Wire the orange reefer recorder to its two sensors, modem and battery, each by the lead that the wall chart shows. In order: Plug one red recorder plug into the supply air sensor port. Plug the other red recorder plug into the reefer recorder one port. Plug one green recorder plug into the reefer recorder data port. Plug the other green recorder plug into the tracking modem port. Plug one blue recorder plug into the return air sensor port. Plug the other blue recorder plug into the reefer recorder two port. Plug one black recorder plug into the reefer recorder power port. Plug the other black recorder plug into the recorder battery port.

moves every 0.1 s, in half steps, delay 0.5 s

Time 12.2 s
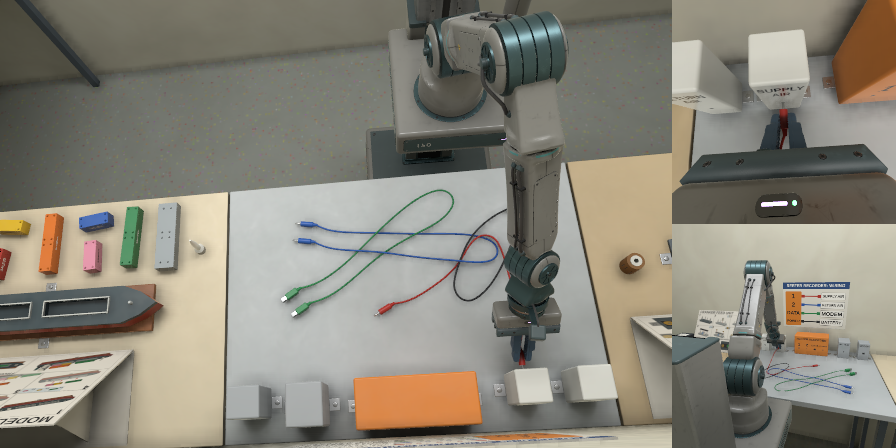C569 R559776281503581441400500496011e547661370

R500502480497500500500
R501502478
hold
R500500486
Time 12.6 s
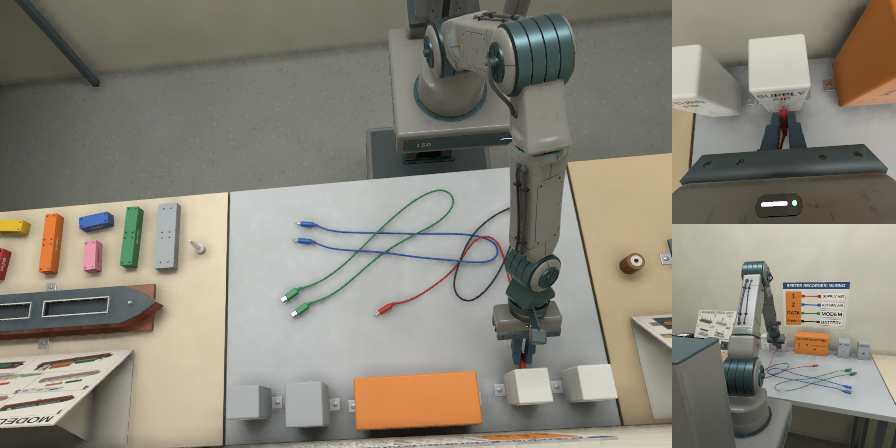C569 R560776279502581442400500496011e549662370

hold
hold
R500500493
R500500500500500500500
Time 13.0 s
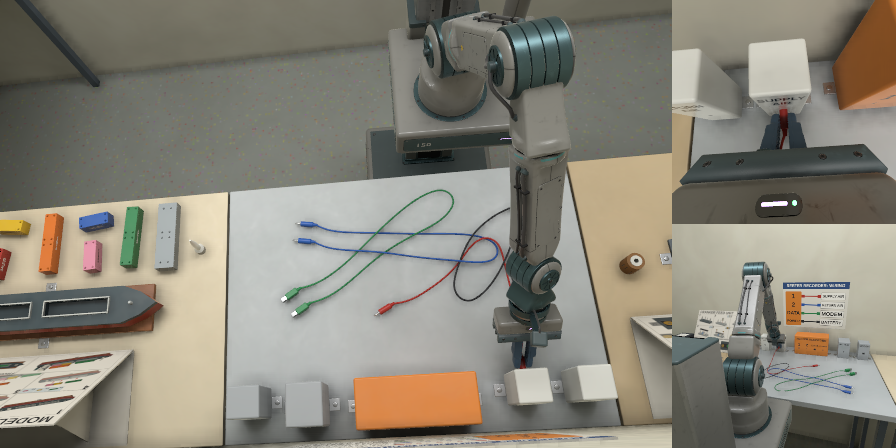C569 R560777278502581441400499496011e549663369

R499500504
hold
hold
R499500504500500500517
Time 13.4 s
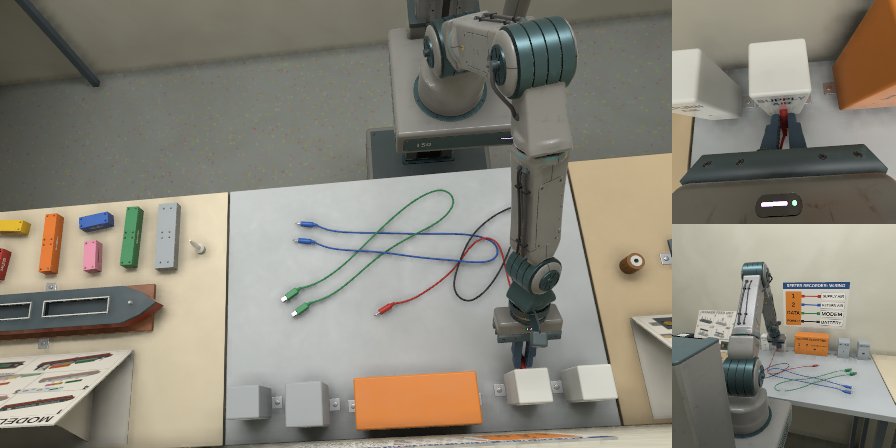C569 R560777278502581441400499496011e550663369

hold
hold
hold
hold
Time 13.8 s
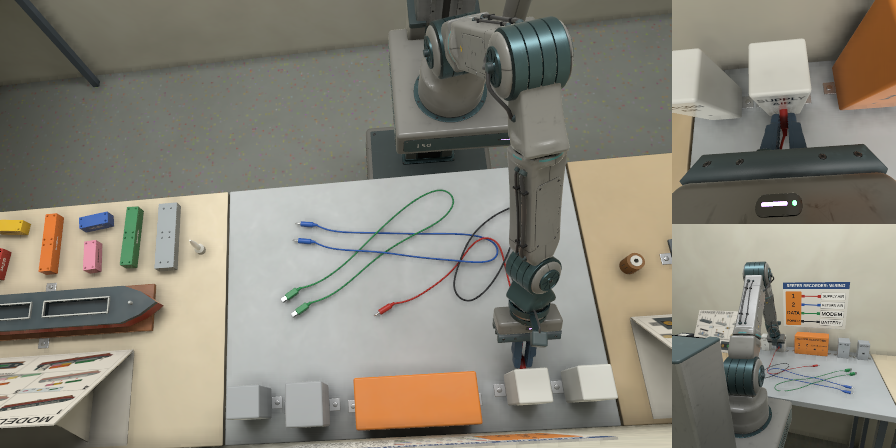C569 R560777278502581441400500495011e548662369

hold
hold
hold
R499498502
